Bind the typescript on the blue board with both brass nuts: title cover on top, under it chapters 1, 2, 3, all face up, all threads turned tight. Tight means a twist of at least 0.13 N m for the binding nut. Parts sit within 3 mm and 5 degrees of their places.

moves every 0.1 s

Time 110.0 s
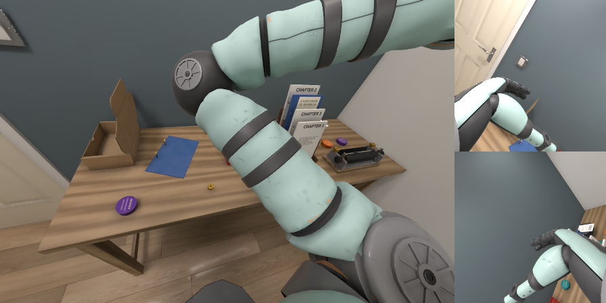C544 R544499354431506572572519567081t513490603i518589604m503590605e494527311 L441515277548517586588492453081t513510603i518411604m503411605e411502162

R501499499 L501498499
R502496498 L502496498
R503489497e501494498 L502489497e503490499
R503481497501500501500e502489495 L502481497501500501500e505478498
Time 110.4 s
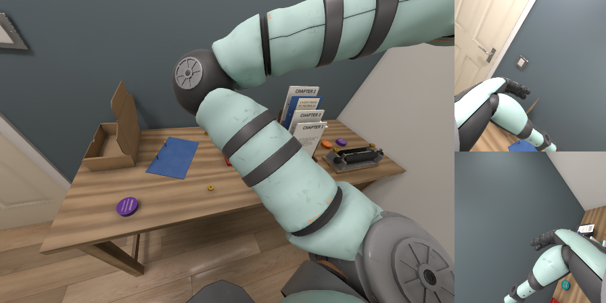C543 R544498354431506572571519567081t513490603i518589604m503590605e494528311 L441515278548517586588492453081t513510603i518411604m503411605e411504163

R503475496e503485494 L503474496e507471497
R503473497e503484494 L503472497e508471497
R502475499e503485495 L501474499e508472498
R500478501e502488495 L500478500e506473499
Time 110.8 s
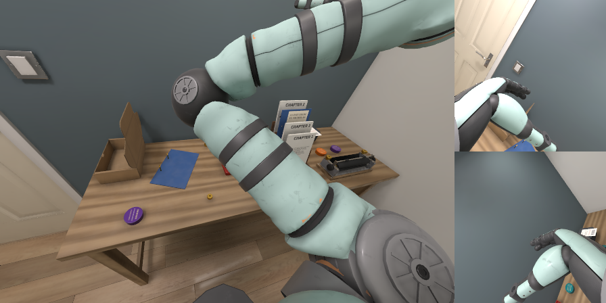C541 R540498360430505572571519568081t513490603i518589604m503590605e491531314 L437515283547517586588493453081t513510603i518411604m503411605e410503167

R499479502e502488495 L500479501e505474500
R500480501e502488495 L500479500e505475500
R501480499e503488496 L500479499e504476500
R501480499e503488496 L501480499e503476501
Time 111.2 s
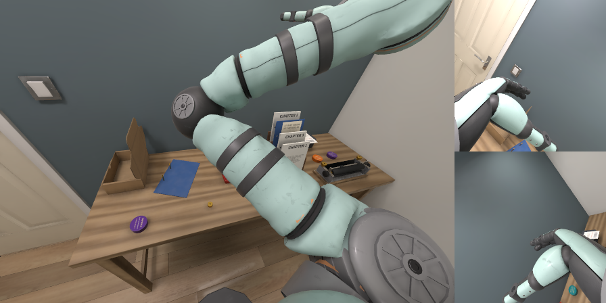C539 R536500365430505571571519568081t513490603i518589604m503590605e489536317 L433517287547517587588493453081t513510603i518411604m503411605e409503170

R501481500e502488496 L501481500e503476502
R500482501e502489496 L500482501e502477502
R499486502499500499500e501492497 L499486501e500479503
R499493502e501497498 L499493501499500499500e498486504
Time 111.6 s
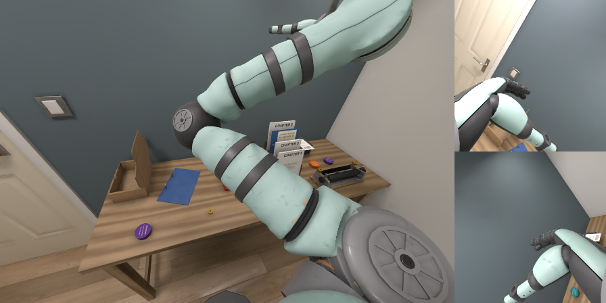C538 R532503370430506571571519568081t513490603i518589604m503590605e486540319 L430520292547517587588493453081t513510603i518411604m503411605e407503175

Le498495503
hold
hold
hold
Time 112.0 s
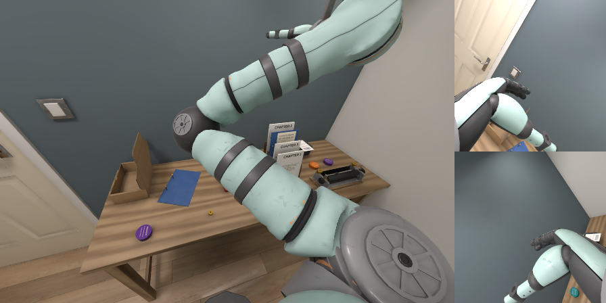C538 R532504370430506571571519568081t513490603i518589604m503590605e486541319 L430521292547517586588491454081t513510603i518411604m503411605e407502175

hold
B501496500
B503487500
B505474501
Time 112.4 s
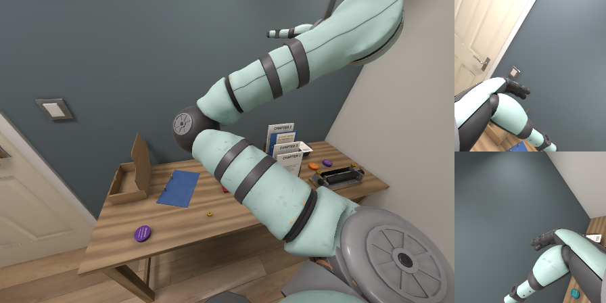C537 R532503370430506571571518568081t513490603i518589604m503590605e487541320 L430521293547516587588491453081t513510603i518411604m503411605e408502176

B508462501
B510452501
B512444502
R503500501 B513440502
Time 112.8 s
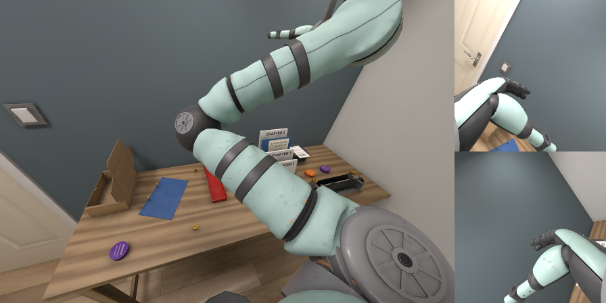C538 R532505371430506571571519568081t513490603i518589604m503590605e485541317 L430521293547517586588492453081t513510603i518411604m503411605e405501174

B513440502
B512441502
B511447501
B510455501
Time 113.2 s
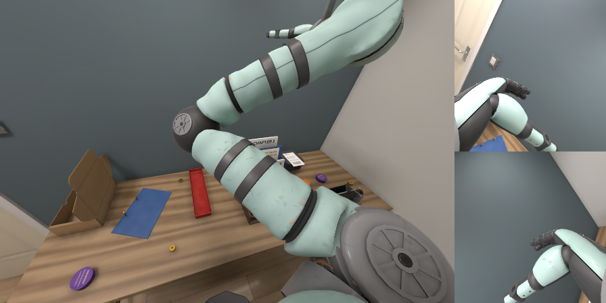C538 R532505370430506571571519568081t513490603i518589604m503590605e484541316 L430521292547517586588492454081t513510603i518411604m503411605e404502172

B507465501
B505477501
B502490500
hold
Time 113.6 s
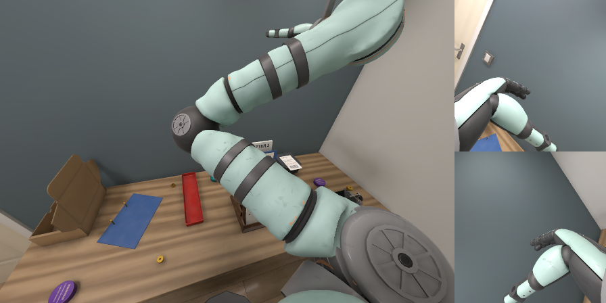C538 R531505369430506571571519568081t513490603i518589604m503590605e484540316 L429521291547518586588492454081t513510603i518411604m503411605e405502173

hold
hold
hold
hold
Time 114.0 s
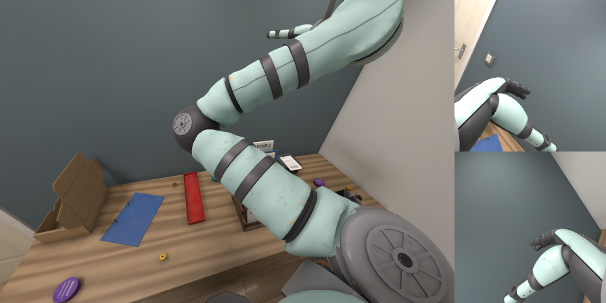C537 R532504370430506571571519568081t513490603i518589604m503590605e487541319 L430521292547517586588492453081t513510603i518411604m503411605e407502176

hold
hold
hold
hold
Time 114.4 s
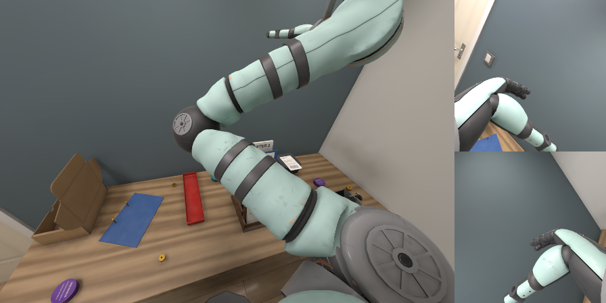C538 R532504370430506571571519568081t513490603i518589604m503590605e486541319 L430521292547517586588492454081t513510603i518411604m503411605e407502175

hold
Lt500502499i500497498m500499499
Lt500509496i500490495m500493497
Lt500515492i500486492m500489494
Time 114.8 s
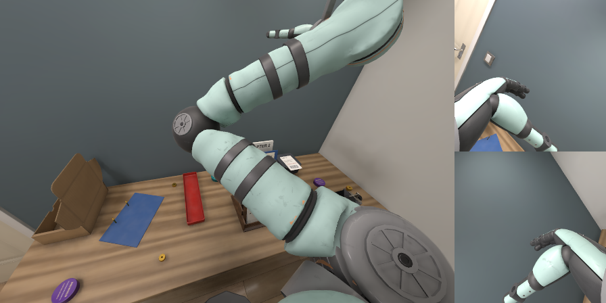C538 R532504370430506571571519568081t513490603i518589604m503590605e486541319 L430521292547517586588492453081t513515601i518406602m503407604e407502175

Lt499517488i500482487m500483489
Lt500514489m500488491
Li500492493m500491493
Lm500494495
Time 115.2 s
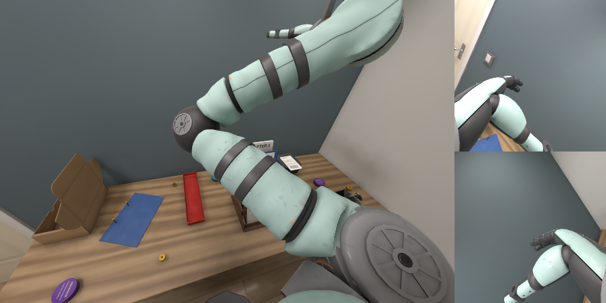C538 R532504370430506571571519568081t513490603i518589604m503590605e486541319 L430521292547517586588492453081t513531590i518391590m503392594e407502175

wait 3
Ri501500500
Ri502500500m501500500
Rm502500500
hold
hold
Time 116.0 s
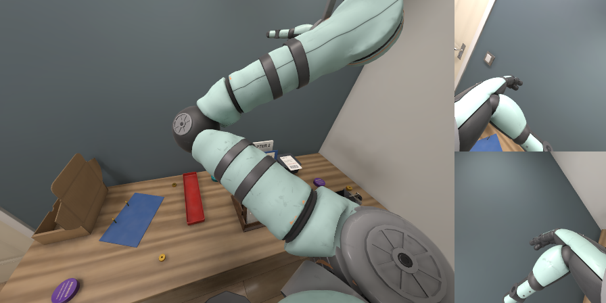C538 R532504370430506571571519568081t513490603i520589604m505590605e486541319 L430521292547517586588492453081t513531589i518390590m503389591e407502175

hold
hold
R503497498500501498500t500502501i500495501m500498500 L499497498501499497500t500498502i500502502m500503502
R506496497499503494500t500507501i500490501m500492500 L495495497501498494500t500495504i500505504m500505504
R509493495498505490500t500512501i500486501m500488500 L491493495502496490500i500505504m500505504
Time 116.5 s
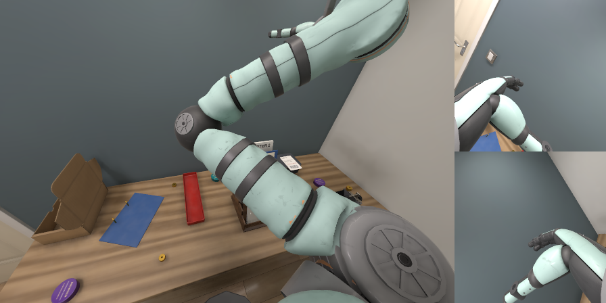C538 R533504370432510573573516566081t513491604i520584605m505587605e487541320 L428520292547514587588488455081t513530591i518392592m503391593e406503175

R512491493497506487500t500512501i500488500m500488500 L487490494503494486500i500506504m500505504
R513490493496507485500i500489500m500488500 L485489493503493484500t500498502m500504503
R513490493496508484500t500506499i500489500m500488500 L485490492503493483500
R514490493496508484500t500503498i500489500m500488500 L485492492503493483500t500498502
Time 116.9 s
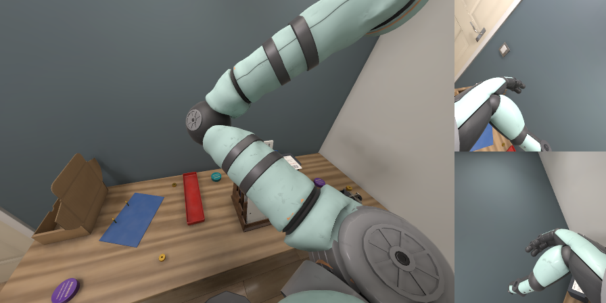C538 R539500367446530579583500556051t513505605i520567606m505570605e492540324 L421516289539498592587466463081t513526594i518398596m503397597e403507171

R514490494495508485500t500507499i500488500m500488500 L485493492502493483500t500499500
R513490494495508485500t500510500i500494500m500488500 L485494491502494483500t500492504i500507504m500504502
R512490494495509485500t500511500i500494500m500495500 L486495491502495482500t500499500i500499499m500501500
R512490494494509485500t500511500m500495500 L486496491502495482500t500493504i500504502m500503501
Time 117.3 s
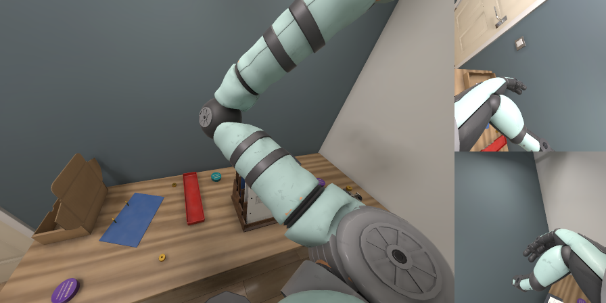C538 R545497365466547581588484546031t513515605i520558606m505559605e497539329 L413514285528486595577445469081t513522596i518400597m503399598e400512168

R511491495494509485500t500504500i500499500m500499500 L486498491502494482500t500503499i500497498m500498499
R510491495494509486500t501509498i500493498m500492498e517505513 L487499491502495482500
R510491496494509486500t500501500i500499500m500498500 L488500491502496482500t500504498i500497499
R510492497494509486500t500504499i500498499m500498499 L488502491501496482500
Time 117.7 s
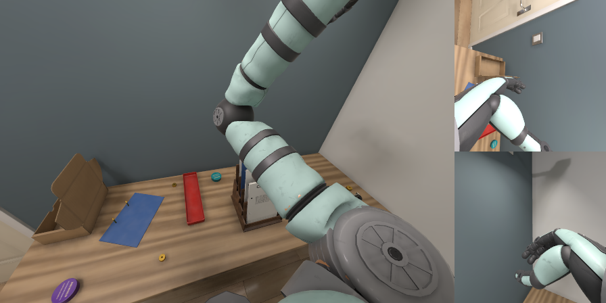C538 R549494363489560579588469536020t513521604i520554605m505554605e505540334 L406514282516477596561426472081t513524596i518398596m503398597e396518165

R509492497493509487500t501516496i499493498m500494498 L488503491500496482500
R508492497493510487500t500501500i500501500m500502500 L489504492501497482500
R508493498493510486500t500503500i500499500m500499500 L490505492501498482500
R507493499492510487500t499494502i501505501m500505501 L491506492500498482500
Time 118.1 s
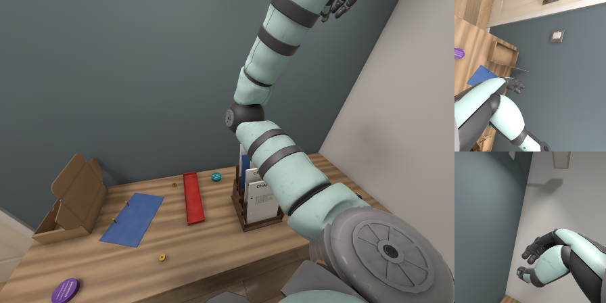C538 R553492362511567573585456528014t513527603i519553604m505553604e512542338 L402516279507473596543414473081t513524596i518398596m503397597e393525163

R506493499492510487500m500502501 L492507492500498481500
R506494500492510487500i500503501m500502501 L494508493500499481500
R505494501492510487500 L495508494500499482500
R504495501492510488500t500499500 L495509494500500482500
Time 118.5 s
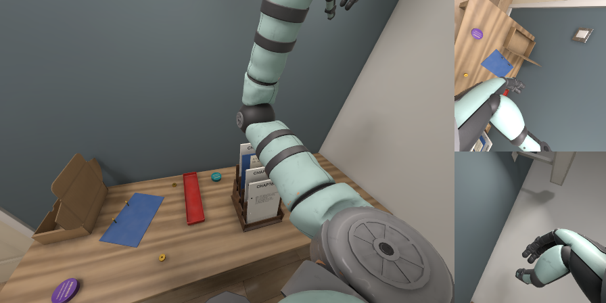C538 R556489362539571558578441521020t513524604i520556605m505556605e519543341 L397520276496473596514405473081t513524596i518398596m503397597e390532161

R504496502493510488500 L496510494500501482500
R504496503492510487500e521508507 L497510495500501481500
R503496504492510488500e521506506 L498510496500501481500
R503498504492510488500 L499510497500502482500
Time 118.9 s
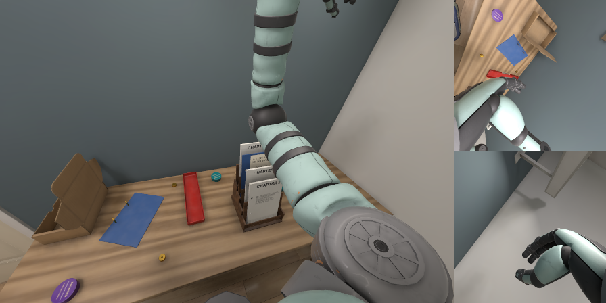C538 R557488363560568542568429517020t513523604i520556605m505556605e527546344 L395526274490474596485405473081t513524596i518398596m503397597e388540160

R503498504492510488500 L500511497500503482500
R503498505491510488500 L501511498500503482500
R502499506491511488500 L502511498501504482500
R502500507492511488500 L503511499501504482500
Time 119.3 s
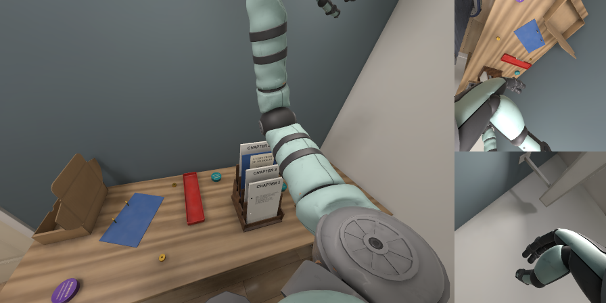C538 R558487365578559522557419517020t513523604i520556605m505556605e535548346 L395531273488476596458413474081t513524596i518398596m503397597e386548159

R502501507492510488500 L504511501501505482500e498513500
R502501507491510488500 L505510502501505482500
R502502508491511488500 L505510502502505483500
R501503509492511489500 L506510503503505483500
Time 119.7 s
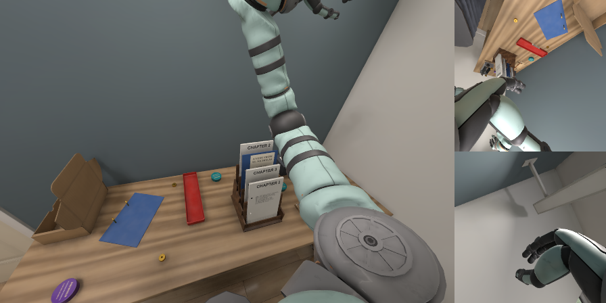C538 R559488368589545501544412520020t513523604i520556605m505556605e542551346 L397536274489477597435429475081t513524596i518398596m503397597e385554159

R501504509492510489500 L506509504503506482500
R501504509491510488500 L506509506503506482500
R502505509491511488500 L506509507503506483500
R502505509492511488500 L506509508504505483500
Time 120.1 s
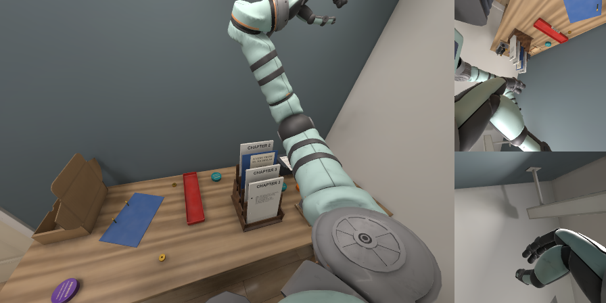C538 R559490372594527481531408525020t513523604i520556605m505556605e549553346 L399541278491475596416450479081t513524596i518398596m503397597e383565163

R502506510492510488500 L506509509505504483500
R502507510491510488500e518503498 L506509511505504483500
R502508509491511488500 L505509513505504483500
R503508510492511489500 L505509515505503482500
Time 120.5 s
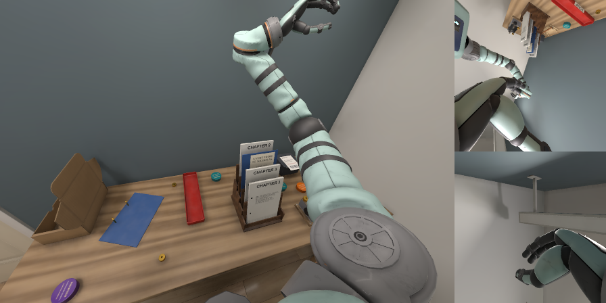C538 R559493376593505463519408533020t513523604i520556605m505556605e557555345 L401545283489470595405476481081t513524596i518398596m503397597e382579170

R502508510492510489500 L504510516504501482500
R502509510491511488500 L503513519504500482500
R503510509492511488500 L503515521504499482500
R503511509492510488500 L503517524503498482500
